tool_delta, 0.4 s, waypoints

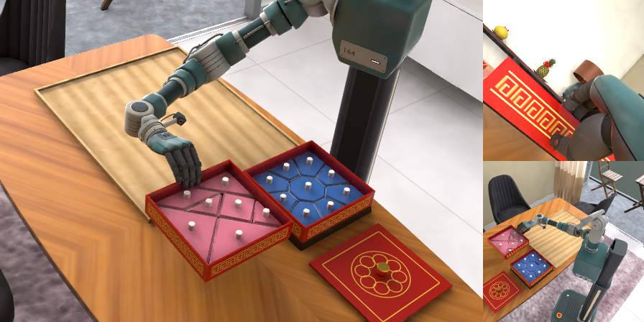R -17 1054 1154, 40 63 -67, 48 -77 -43, 11, tips 14 32 123, 20 60 124, 3 55 125, -12 60 122, -28 65 109. Base. Camera 1909, 6 65 76, 100 -9 0

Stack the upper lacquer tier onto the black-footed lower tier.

R554519482496499500489t505537483i500485494m501489494r501493497l500497500
